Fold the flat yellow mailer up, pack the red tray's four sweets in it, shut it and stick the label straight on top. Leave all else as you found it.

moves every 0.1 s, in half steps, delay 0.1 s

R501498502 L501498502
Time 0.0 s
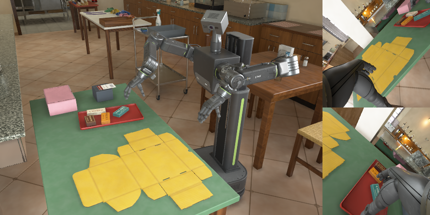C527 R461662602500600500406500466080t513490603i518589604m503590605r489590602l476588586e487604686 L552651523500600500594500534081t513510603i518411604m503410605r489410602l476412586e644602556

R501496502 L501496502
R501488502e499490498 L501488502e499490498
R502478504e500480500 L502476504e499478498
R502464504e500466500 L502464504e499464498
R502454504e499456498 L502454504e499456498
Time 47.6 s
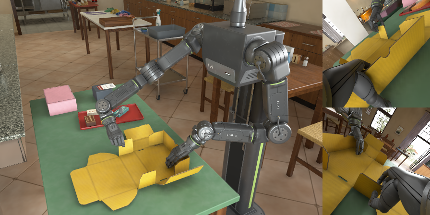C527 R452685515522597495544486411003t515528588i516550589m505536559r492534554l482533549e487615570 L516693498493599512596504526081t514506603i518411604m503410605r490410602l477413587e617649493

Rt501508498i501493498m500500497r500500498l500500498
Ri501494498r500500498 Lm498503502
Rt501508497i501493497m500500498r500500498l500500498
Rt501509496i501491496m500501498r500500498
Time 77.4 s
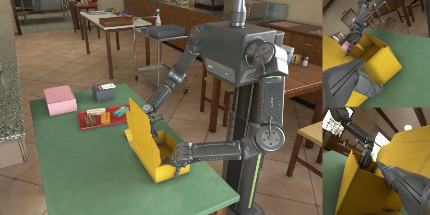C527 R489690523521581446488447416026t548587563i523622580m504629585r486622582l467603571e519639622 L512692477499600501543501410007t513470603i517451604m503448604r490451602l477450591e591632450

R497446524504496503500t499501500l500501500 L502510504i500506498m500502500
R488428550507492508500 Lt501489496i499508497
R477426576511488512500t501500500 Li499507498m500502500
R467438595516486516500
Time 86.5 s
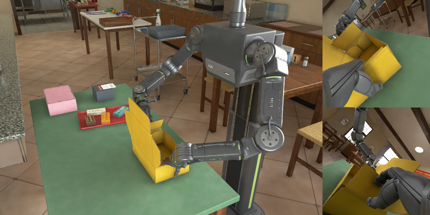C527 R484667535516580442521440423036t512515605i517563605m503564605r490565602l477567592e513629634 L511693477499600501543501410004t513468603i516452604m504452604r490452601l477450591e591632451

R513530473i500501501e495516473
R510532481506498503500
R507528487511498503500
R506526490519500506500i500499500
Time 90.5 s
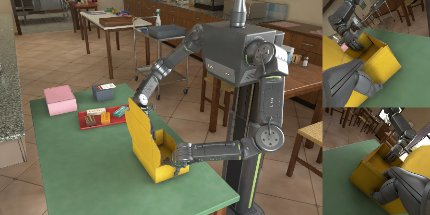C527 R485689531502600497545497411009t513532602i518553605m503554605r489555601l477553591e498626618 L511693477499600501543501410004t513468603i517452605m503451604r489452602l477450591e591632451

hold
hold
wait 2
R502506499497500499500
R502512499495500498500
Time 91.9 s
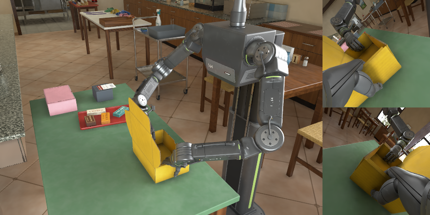C527 R484690531503600493545493411003t514534601i519550604m504551603r490553601l478552591e499627618 L511693477499600501544501410004t513468603i517452605m503451604r489452602l477450591e591632451

R504538498491500496500t501511496i499493498m500499500 Lt500501500i500499500m500499500r500499500
R504534498490502494500t501509496i500494498 L503502505502498499500i499498500m500498500r500498500l500498500
R504534500t501508497i500496499m500501500 L502502504t500501499i499497500m500497500r500497500l500497500
R503536501t501509497i500498499r500499500 Lt501501499m500497500r500497500l500496500
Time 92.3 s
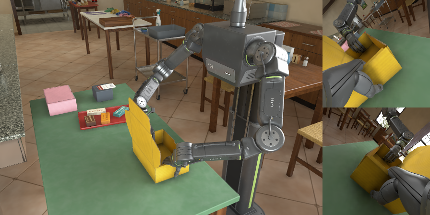C527 R484692531504599489545488412005t513532602i517549604m504551603r490553602l477552591e500628618 L512693478499600501545501410008t512471604i517451605m503451604r489451602l477450591e591633451

R503534501504500500500t501509498i500499500 L498502501500500500500t501505500i500494500m500494500r500493500l500494500
R503532501514498504500t501509498 Lt501513501i500489501m500489501r500489500l500490501
R503530501519498506500 Lt500513501i501489501m500490501r500489500l500490500
R504524500521500505500t500508498i500499500 Lt500509501m500493501l501492500
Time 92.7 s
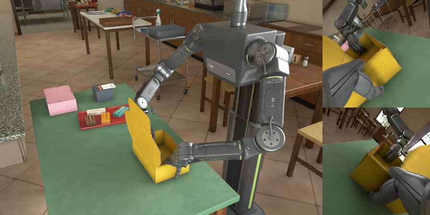C527 R484693531502600491545491411007t513530603i517548604m504552604r490552602l476552591e500629617 L512693478499600501545502411019t513476603i517445605m503444604r489444602l476443591e591633451

R504508500513500502500t500507498m500501501
R505496502503500496500t500507498i500497500m500499501
R505494502i500497499 Li500499500
R505494502i500496499
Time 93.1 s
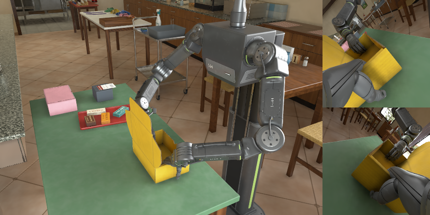C527 R484693531499600499545499411007t513531603i517550604m504552604r490552602l476552591e499628616 L512693478499600501545502411035t513485604i518438606m503437605r489437602l477435591e591633451

Rt501508498i500495499m500498500
R503496501 Li500499500
hold
Rt500509497i500494498m500498499
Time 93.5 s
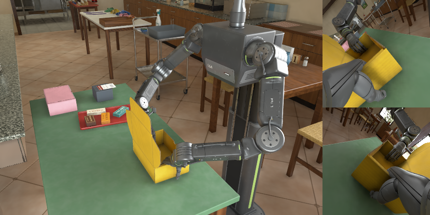C527 R485693531500600498545498411006t513532604i518550605m504551605r490552602l476552591e499628617 L511693478499600501545502411035t513485604i518437606m503437605r489437602l477435591e592633451

Ri500493498
hold
L504500500
Rt501510497
hold
L503502501
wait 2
R502502499496500497500t501507498i499495498 L503478501504500503500
R502502499494500497500t500502499i500498499m500499500 L504452500506500503500t500501500i500499500m500498500r500498500l500498500
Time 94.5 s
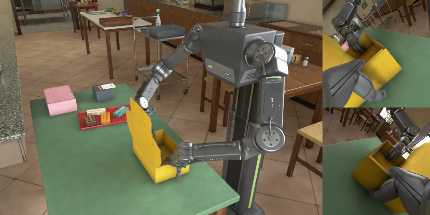C527 R485693531500600498545498411005t513532604i518550605m504551605r490552602l477552591e499628617 L512693478499600501545502411036t513485604i518437605m503437605r489437602l477435591e592633451

Rt500499500i500501500m500501500r500501500 L504416498509500504500
Rt500499500i500502500m500502500r500502500l500502500 L506390494507496505500t500502500i500498500m500497500r500497500l500497500
R501502502t500499500i500502500m500503500r500503500l500503500 L521384472504482512500i500498500
Rt500498500i500503500m500503500r500503500l500504500 L541394450501464518500t500502500i500498500m500498500r500498500
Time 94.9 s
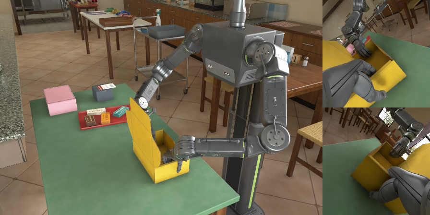C527 R485693530502600495545495411008t513530604i518551605m504551605r490553602l477553591e499628617 L512681477497600505545506411038t513486604i518436605m503435605r489435602l477433592e595629447

Rt500494500i500506500m500506500r500506500l500506500 L565420431500446521500t500502500i500497500m500498500r500498500l500498500
R503496501t500486500i500511500m500511500r500510500l500510500 L579446419500438521500t500502500
R503480501t499487500 L587464417501436518500t500503500i500497500m500498500r500498500l500498500
R501454502499500498500t499497500i500501500m500500501r500500501l500500501 L588472418500438513500m500498500r500498500l500498500
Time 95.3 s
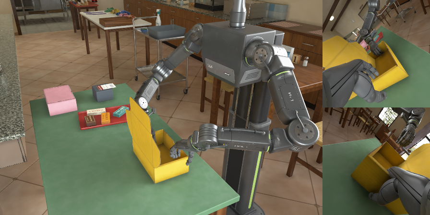C527 R485693531502600495545495411020t513524604i518557605m503558605r490559602l476559591e499628617 L521666467485599503567512426043t513488604i518433605m503433605r489432602l477431592e615619440

R499416503496500497500t499497500i500502500m500501500r500502500l500502500 L589476420503440510500t500503500i500498500m500497500r500497500l500498500
R499390507495502498500t500498500i500503500m500502500r500502500l500502500 L588480423505446504500i500498500l500498500
R494400515492510502500t500493500i500507500m500507500r500506500l501507500e485456544 L574486439505456502500t500502500i500498500m500498500r500498500
R492428523491518505500m500505500r500504500 L556492456506468499500t500502500l500498500
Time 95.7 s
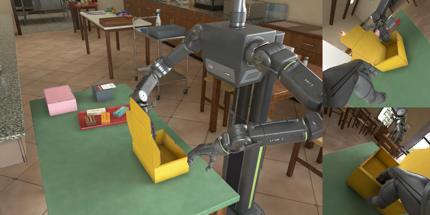C527 R485681531503600494545493411032t512517604i518562605m503562605r490564602l476564592e497624620 L536662452478598497588518456048t513491604i518430605m503430605r489430602l477428592e634597435

R487450527490526507500 L544494467508476498500m500499500r500499500l500499500
R486460528490528507500l500501500 L543494470507478496500
R483466536490536510500t500498500i500502500m500502500r500502500l500502500 L551494463508476493500t500501500i500499500m500499500r500499500l500499500
R476470552484550513500 L561500462509474488500
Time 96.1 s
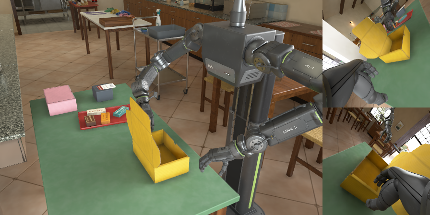C527 R482670534497599488533490406042t512512604i518567605m503567605r489568602l477569592e497618630 L545661444480598498594519472051t513493605i518429605m503429605r489429602l477426592e631574430

R470476566483560514500t500497500i500504500m500504500r500503500l500503500 L556504470511478487500
R464478572481564510500 L536504483
R462482573481562506500t500496500i500504500m500504500r500504500l500503500
R461484571483558502500r500503500
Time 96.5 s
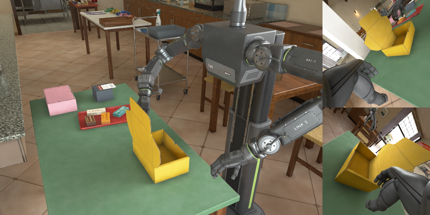C527 R477665544485597482502482402048t512509604i518570605m503570605r489570602l477572592e504610643 L554661439485599502598515485052t513493605i518428605m503428605r489428602l477425592e633567431

R462484573486556499500t500496500i500503500m500503500r500504500
R463484575488556495500l500501500
R463486575491556491500t500496500i500504500m500504500r500504500l500503499
R464486572493558488500m500503500l500503499
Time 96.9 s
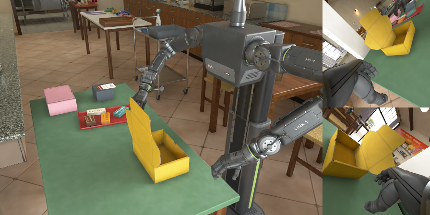C527 R470662556479596479468473409055t512505604i518573605m503573605r489574602l477575592e512605653 L554661439486599502598514486052t513493605i518428605m503428605r489428602l477425592e633567431

R465486569495560487500t500496500i500504500m500504500r500503500l500504499
R467484570497562486500r500502500
R468484572500566487500t500496500i500503500m500504500r500503500l500504498
R473484572500568487500
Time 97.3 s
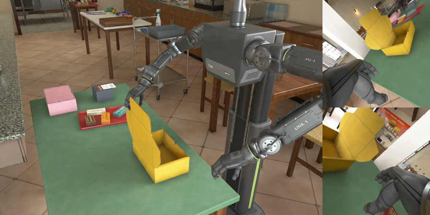C527 R463660568480596483438474426063t512502604i518578605m503577605r489578602l477578590e522607657 L554661439486599502598514486052t513493605i518428605m503428605r489428602l477425592e633567431

R480486568502566487500t500497500i499503500m500503500r500503500l500503499
R488490559505558488500l500501500
R493494542504542491500
R499496523l500499500
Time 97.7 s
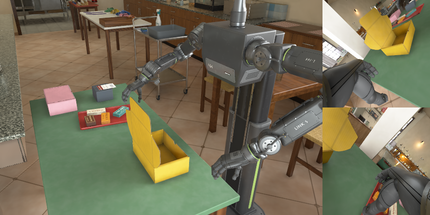C527 R459657580482598490413480455070t512498604i517581605m503581605r489581602l477582589e531614656 L554661439486599502598514486052t513493605i518428605m503428605r489428602l477425592e633567431

R501500511501510497500l500501500
R502500504
hold
hold
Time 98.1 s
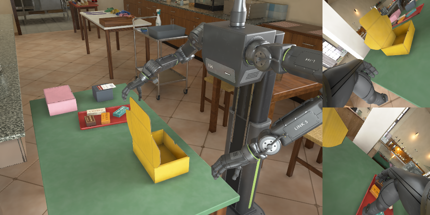C527 R459657583484598493408482464071t512498604i517581605m503581605r489581602l477581589e533617655 L554661439486599502598514486052t513493605i518428605m503428605r489428602l477425592e633567431

hold
hold
B501499498
B502498497
B503497496
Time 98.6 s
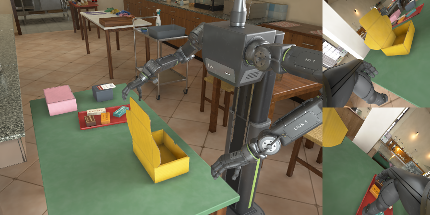C527 R459656583484598493408482464071t512498604i517581605m503581605r489581602l477582589e533617655 L554661439486599502598514485052t513493605i518428605m503428605r489428602l477425592e632567431

B504497495
B505496493
B506495492
B506495492
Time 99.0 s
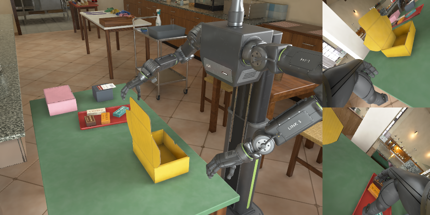C527 R457657586483598493408482466071t512498604i517581605m503581605r489581602l477582589e533617656 L549661440486599502598514483052t513493605i518428605m503428605r489428602l477425592e628567431

B507494491
B507494490
B507494490
B507494490
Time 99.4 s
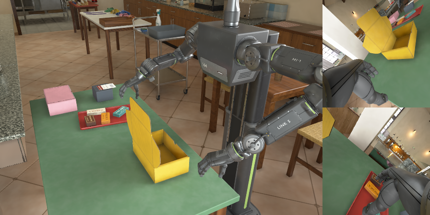C527 R454657590483598494407482469071t512498604i517581605m503581605r489581602l477582589e532617658 L542661442486599503597514481052t513493605i518428605m503428605r489428602l477425592e621567431

B508493489
B508493489
B508493489
B508493489
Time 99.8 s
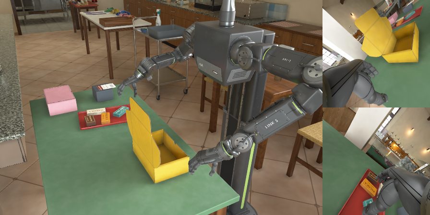C527 R451657596483598494406482472071t512498604i517581605m503581605r489581602l477582589e531617661 L534661444486599503596514478052t513493605i518428605m503428605r489428602l477425592e613567431

B508493489
B507494490
B507494491
B507495491
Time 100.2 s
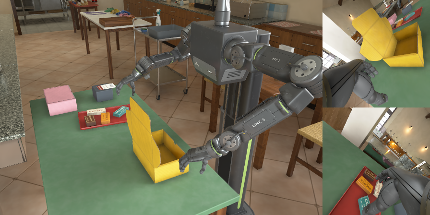C527 R448657601483598495405482475071t512498604i517581605m503581605r489581602l477582589e530617664 L526661447486599503596514474052t513493605i518428605m503428605r489428602l477425592e604567431

B506495492
B505496493
B504496494
B503497495
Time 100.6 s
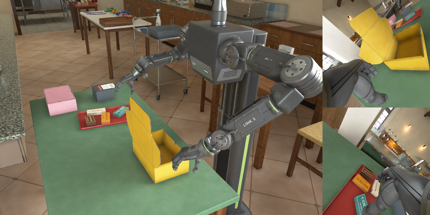C527 R446657605483598495404482477071t512498604i517581605m503581605r489581602l477582589e529617666 L520661449486599504595514472052t513493605i518428605m503428605r489428602l477425592e598567431

B502498496
B502498498
hold
B501500500
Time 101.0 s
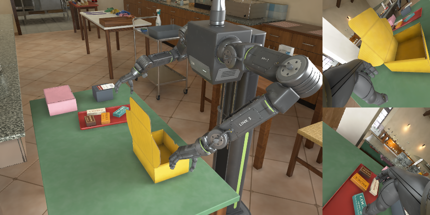C527 R445657607483598495404482478071t512498604i517581605m503581605r489581602l477582589e529617667 L518661450486599504595514471052t513493605i518428605m503428605r489428602l477425592e595567432

B501500499
B501499498
B501499497
B502498497
